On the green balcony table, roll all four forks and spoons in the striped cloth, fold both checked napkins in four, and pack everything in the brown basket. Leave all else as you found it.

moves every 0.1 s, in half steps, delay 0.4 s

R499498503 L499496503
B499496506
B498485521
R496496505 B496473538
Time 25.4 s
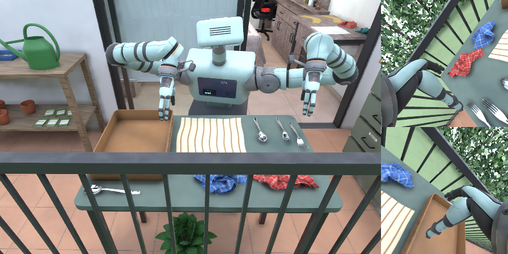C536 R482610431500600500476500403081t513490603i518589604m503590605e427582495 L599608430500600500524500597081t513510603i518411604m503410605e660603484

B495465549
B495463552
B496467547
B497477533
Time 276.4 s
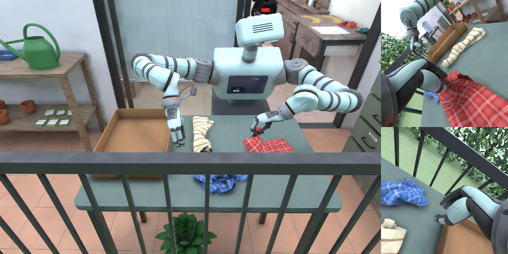C536 R493628411525597497487500401026t513520605i518559606m504559605e449593501 L563636427480598500598520499000t511460602i517452605m504453604e656620457

L524498502501500509500
L523496503501500509500
L522496501500500507500
L514498501500500504500
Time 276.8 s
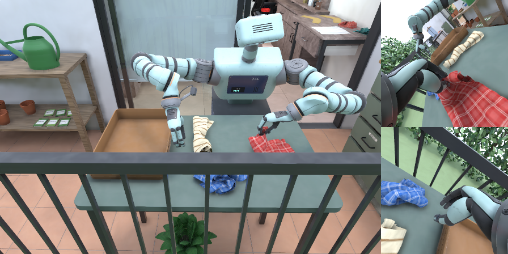C536 R493628411525597497487501401026t513520605i518559606m504559605e449593501 L569635427473596500596527499000t511460602i517452605m504453604e662623459

hold
hold
hold
hold
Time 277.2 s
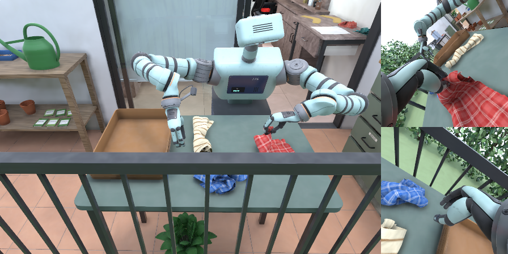C536 R493628411525597497487501401026t513520605i518559606m504559605e449593501 L574635427467594500594533499000t511460602i517452605m504453604e667626462

R530500508500498496500t500501500i500499500m500499500
R561504513498496489500t500502500i500498500m500498500
R569508516497494488500t500505499i500496499
R566508515498494489500t500502500i500498500m500498500
R564508514498494489500t500504499i500497499
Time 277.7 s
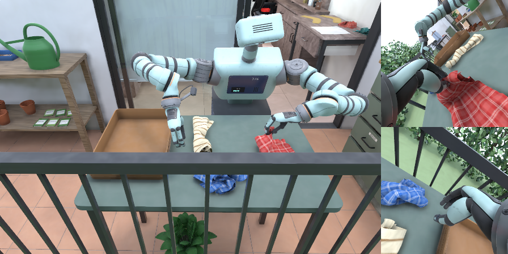C536 R494628411526597497487501401026t513520605i518559606m504559605e449593501 L574635427466594500594534499000t511460602i517452605m504453604e667626462

R561508513499494487500t501509498i500494499m500497499
R561508513499494487500t500501500i500498500m500499500
R556510514498496489500t500507498i500495499m500497499
R554512513498498489500t500498500i500501500m500500501e511504480
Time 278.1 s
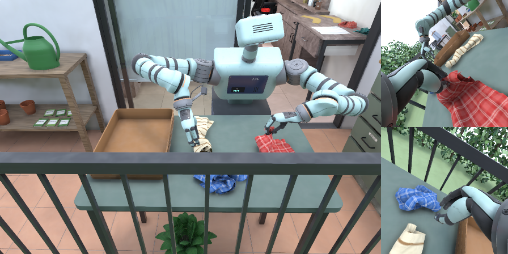C536 R507630413533594497491500400020t513523604i518556605m504557605e450594499 L574635427466594500594534499000t511460602i517452605m504453604e667626462

R553510511500498488500t500505499i500497499m500498500e513502479
R551512512500498488500t500497501i500501500m500501500
R551514512497500488500t500505499i500496499m500498499
R548514512497500488500t500497501i500502501m500499500
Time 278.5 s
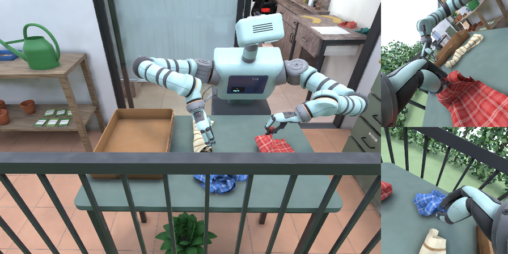C536 R522633416542591498495500400011t513529603i518551604m504554605e452595494 L574635427466594500594534499000t511460602i517452605m504453604e667626462

R546516512500500488500t500505499i500498500m500497500
R544516512500500488500t499496502i500502502m500500501
R538514510498500489500t500502500i500498500m500499500
R522508506499500494500t501511496i499492497m500496498
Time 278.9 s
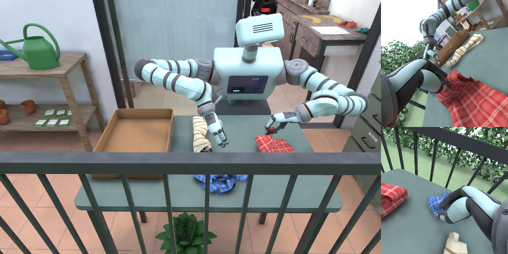C536 R534636418550586497495500400009t513531603i518550604m504553604e455597490 L574635427466594500594534499000t511460602i517452605m504453604e667626462

R507500505t500498501i500501500m500499500
hold
hold
R513510506501494490500t500496501
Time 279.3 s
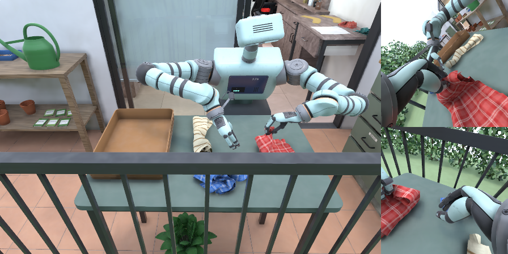C536 R543640420557582497495500400008t513530604i518550605m504552605e456600486 L574635427466594500594534499000t511460602i517452605m504453604e667626462

R526522513502490483500m500501500
R530522513501488481500
R532518512501488481500
R533512509500488479500
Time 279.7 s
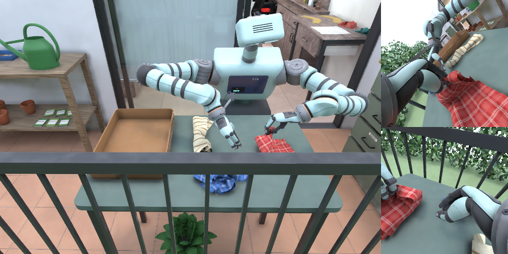C536 R544640421558581497496500400010t513528605i518551605m504551605e456601486 L574635427466594500594534499000t511460602i517452605m504453604e667626462

R533506504501488481500
R536500502500492488500
R539496500
R538494499
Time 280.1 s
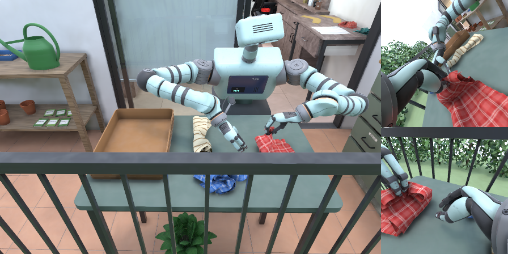C536 R550645423568573503504501400012t513527605i518551605m504552605e456606485 L574635427466594500594534499000t511460602i517452605m504453604e667626462

R531490498
R521484497
R510478494e513486490
R507470492
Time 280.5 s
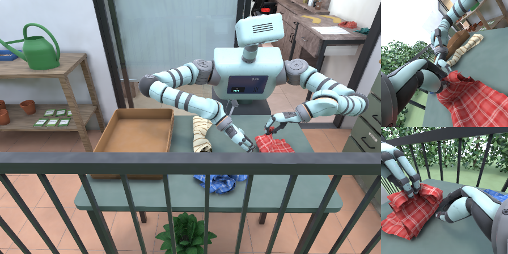C536 R559646423574567508510500401012t513527605i518551605m504552605e460610479 L574635427466594500594534499000t511460602i517452605m504453604e667626462

R505466488
R504466486 L502498503499500503500
R506470487 L505500501500500507500
R510476485501498502500 L511500503500500507500
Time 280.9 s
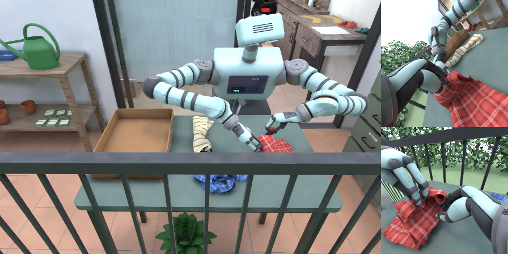C536 R563642421574567508510500400012t513527605i518551605m504552605e463608477 L574635427466594500594534499000t511460602i517452605m504453604e667626462

R512482484503496505500 L514502504500500507500
R514484485503494505500 L518504503500500507500
R519486485505494504500 L520504502500500507500
R523488484505494504500 L518504503500500507500
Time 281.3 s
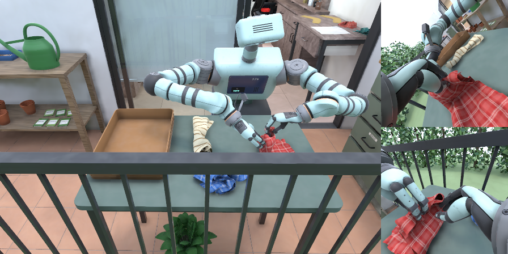C536 R564636418574567508510500401012t513527605i518551605m504552605e466605475 L575636427463593500593537499000t511460602i517452605m504453604e669628463

R522490485503494505500 L518504503501500506500
R511494491 L512500505500500504500
hold
L499498503
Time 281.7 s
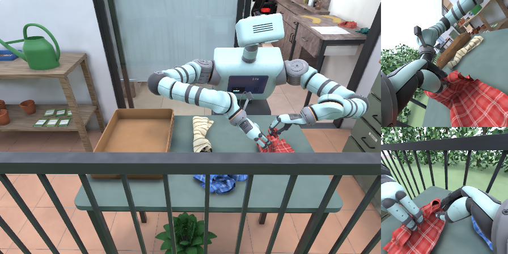C536 R568633414571569514515504401012t513527605i518551605m504552605e472603472 L579637427458591500591542499000t511460602i517452605m504453604e672632466

hold
hold
hold
R510500501500498500500 L506502503501500502500
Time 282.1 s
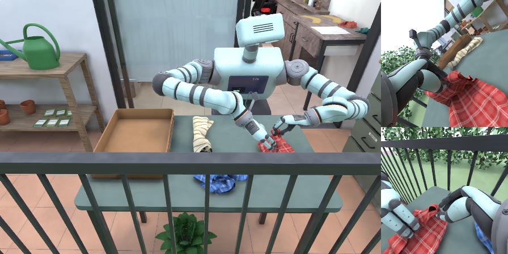C536 R570633412569571516517506402012t513527605i518551605m504552605e474603470 L581637427456590500590544499000t511460602i517452605m504453604e674633468

R519502501501496502500 L514506504500500504500
R522504501502496503500 L517508502500498507500
R522506501502496503500 L515508503
R520506502501496502500 L514508504500500504500
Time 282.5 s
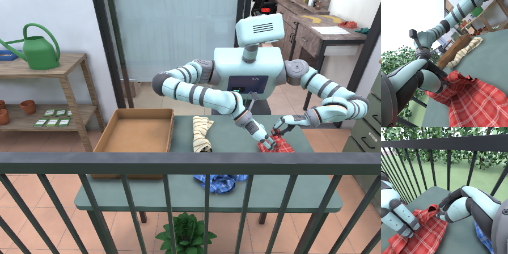C536 R571633412569571516517506402012t513527605i518551605m504552605e475603470 L581638427456590500590544499000t511460602i517452605m504453604e674633468

R517506502499496503500 L514508504501500506500
R517508502499496503500 L513510502501498506500e509512511
R515508503501496502500 L511510503500498504500
R515510503502494503500 L512510505500500504500
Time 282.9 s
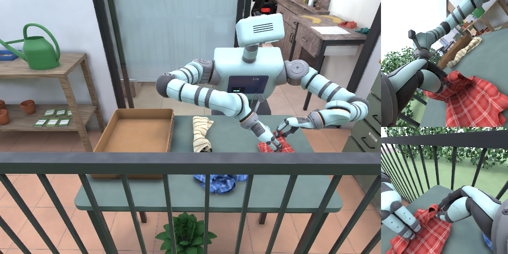C536 R575635411567572520520508402012t513527605i518551605m504552605e479603467 L585641427452588500588548500000t511460602i517452605m504453604e677637471

R513510502502494503500 L509510504499500505500
R513512502500496504500 L509512504499498505500
R513512502500496504500 L509512504500498504500
R513512502501496502500 L509510504
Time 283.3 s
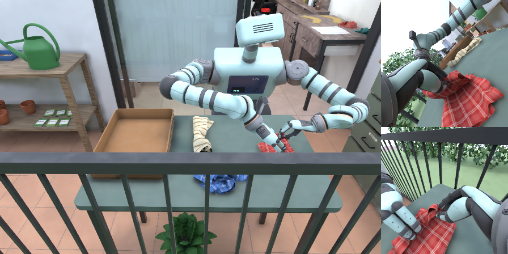C536 R579638411564573523524509403012t513527605i518551605m504552605e483604465 L587643428448585500585552501000t511460602i517452605m504453604e680639474

R511514503501496502500 L508512502500500504500
R511514503500494504500 L506514503500498504500
R511514503500496504500 L506512503500498504500
R504508502501498502500 L505504504
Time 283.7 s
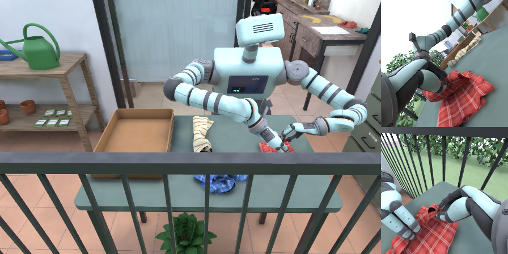C536 R582641411561575526527511404012t513527605i518551605m504552605e486606463 L590646428445584499584555502000t511460602i517452605m504453604e681642477

hold
hold
R499496503
L498498501
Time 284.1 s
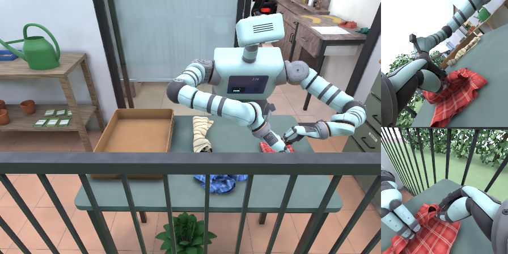C536 R584644411559576528530512405012t513527605i518551605m504552605e488607462 L591649428442582499582558502000t511460602i517452605m504453604e682646479

hold
R499504503498500501500
R500514504498500504500
R501522506499500505500
R501524506
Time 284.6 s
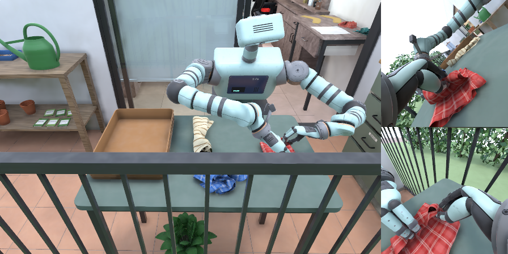C536 R584644411559576528530512405012t513527605i518551605m504552605e489607462 L591649428443582499582557503000t511460602i517452605m504453604e682646479

R502522503498498504500
R502520503499498505500
R500516504499500505500
R500510504498500504500
